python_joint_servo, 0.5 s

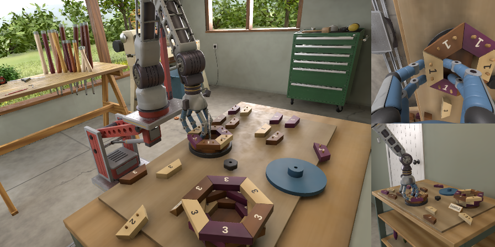R joints 19 17 128 1 34 -19, 682 -135 68, 2 0 -100, 100 -3 2, 32, tips 18 -22 146, 18 26 147, -18 40 148, -18 -21 145. Torso joints 382. Base. Camera 1175 -736 472, -61 67 -43, 76 64 -8
arm.servo_j([0.339, 0.295, 2.242, 0.020, 0.587, -0.323])
arm.gripper.move(0.032)
arm.move_thumb(0.018, -0.022, 0.146)
arm.move_index(0.018, 0.026, 0.147)
arm.move_middle(-0.018, 0.040, 0.148)
arm.move_ring(-0.018, -0.021, 0.145)
torso.move(0.382)
base.move(0.000, 0.000, 0.000)

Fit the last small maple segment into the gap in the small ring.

arm.servo_j([0.340, 0.305, 2.245, 0.020, 0.573, -0.325])
arm.gripper.move(0.031)
